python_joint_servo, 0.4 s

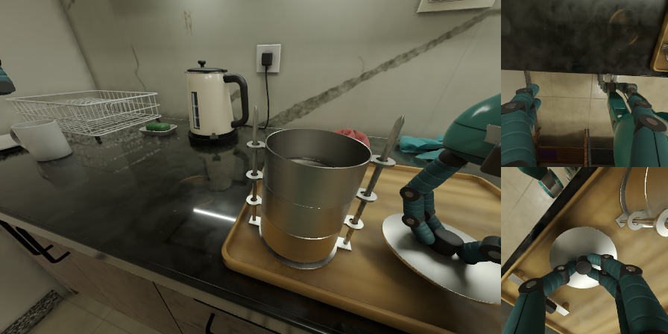R joints 90 58 -87 119 88 -75 31, 375 -142 910, 1 0 -100, 66 75 0, 12, tips 0 -19 145, 12 12 146, -12 9 146. L joints 10 116 9 131 -63 82 -46, 275 343 1065, 0 0 -100, 0 -100 0, 126, tips 0 75 145, 12 -74 147, -12 -74 147. Torso joints 487. Base. Head 18 30. Camera 194 27 1068, 82 26 -50, 30 -95 0
right.servo_j([1.571, 1.019, -1.515, 2.082, 1.530, -1.304, 0.536])
right.gripper.move(0.012)
right.move_thumb(0.000, -0.019, 0.145)
right.move_index(0.012, 0.012, 0.146)
right.move_middle(-0.012, 0.009, 0.146)
left.servo_j([0.182, 2.019, 0.164, 2.291, -1.094, 1.435, -0.803])
left.gripper.move(0.126)
left.move_thumb(0.000, 0.075, 0.145)
left.move_index(0.012, -0.074, 0.147)
left.move_middle(-0.012, -0.074, 0.147)
torso.move(0.487)
base.move(0.000, 0.000, 0.000)
head.move(0.308, 0.528)

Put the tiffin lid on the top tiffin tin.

right.servo_j([1.663, 1.071, -1.433, 2.098, 1.670, -1.394, 0.508])
right.gripper.move(0.000)
right.move_thumb(0.000, 0.002, 0.135)
right.move_index(0.012, -0.005, 0.138)
right.move_middle(-0.012, -0.007, 0.139)
left.servo_j([0.181, 2.020, 0.164, 2.291, -1.094, 1.434, -0.803])
